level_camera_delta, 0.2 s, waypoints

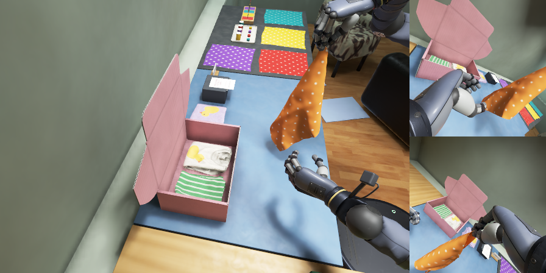R 317 340 647, -26 96 -2, -96 -26 -7, 0, tips 15 43 124, 22 50 126, 8 50 127, -13 47 121, -28 50 110. L 285 578 453, 19 26 95, 98 0 -20, 36, tips 15 -21 124, 21 -72 125, 4 -73 125, -12 -72 122, -28 -75 109. Base. Camera 1588, 0 73 68, 100 1 0

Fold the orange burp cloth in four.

R500500500t505538477i496477488m497488493r500500500l500500500 L500500500500500500499t500501500i500500500m500500500r500500500l500500500 B500500500
